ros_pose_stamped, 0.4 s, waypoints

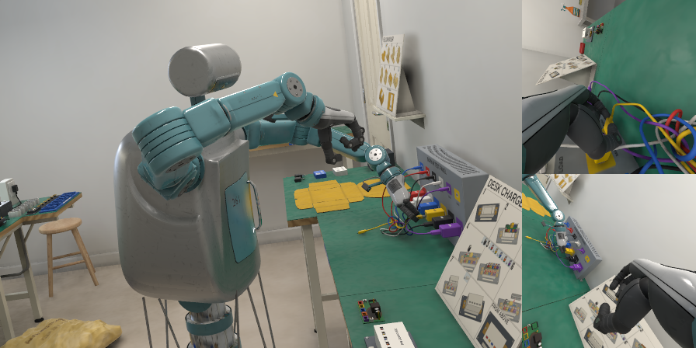R 442 -151 1173, 19 18 -97, 68 68 26, 18, tips 17 24 106, 17 70 108, 7 43 74. L 558 354 868, 52 11 -85, -14 99 4, 4, tips 19 -33 107, 18 -59 109, 6 -45 63. Base. Camera 600 -1437 1424, -26 94 -20, 96 24 -15
right_pose: {position: {x: 0.4418, y: -0.1509, z: 1.1725}, orientation: {x: 0.379, y: 0.916, z: 0.120, w: 0.052}}
right_gripper: {position: 0.0178}
right_thumb: {thumb_x: 0.0166, thumb_y: 0.0237, thumb_z: 0.1062}
right_index: {index_x: 0.0169, index_y: 0.0697, index_z: 0.1075}
right_middle: {middle_x: 0.0066, middle_y: 0.0434, middle_z: 0.0741}
left_pose: {position: {x: 0.5580, y: 0.3539, z: 0.8680}, orientation: {x: -0.059, y: 0.959, z: 0.039, w: 0.273}}
left_gripper: {position: 0.0041}
left_thumb: {thumb_x: 0.0188, thumb_y: -0.0330, thumb_z: 0.1067}
left_index: {index_x: 0.0180, index_y: -0.0592, index_z: 0.1087}
left_middle: {middle_x: 0.0061, middle_y: -0.0449, middle_z: 0.0628}
base: {forward: 0.0000, left: 0.0000, turn_left: 0.000}

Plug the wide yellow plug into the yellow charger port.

right_pose: {position: {x: 0.4418, y: -0.1511, z: 1.1727}, orientation: {x: 0.379, y: 0.916, z: 0.120, w: 0.052}}
right_gripper: {position: 0.0184}
right_thumb: {thumb_x: 0.0169, thumb_y: 0.0237, thumb_z: 0.1065}
right_index: {index_x: 0.0172, index_y: 0.0705, index_z: 0.1077}
right_middle: {middle_x: 0.0066, middle_y: 0.0431, middle_z: 0.0737}
left_pose: {position: {x: 0.5632, y: 0.3547, z: 0.8676}, orientation: {x: -0.059, y: 0.959, z: 0.039, w: 0.273}}
left_gripper: {position: 0.0000}
left_thumb: {thumb_x: 0.0204, thumb_y: -0.0529, thumb_z: 0.0946}
left_index: {index_x: 0.0220, index_y: -0.0402, index_z: 0.0956}
left_middle: {middle_x: 0.0060, middle_y: -0.0449, middle_z: 0.0627}
base: {forward: -0.0002, left: -0.0001, turn_left: 0.000}
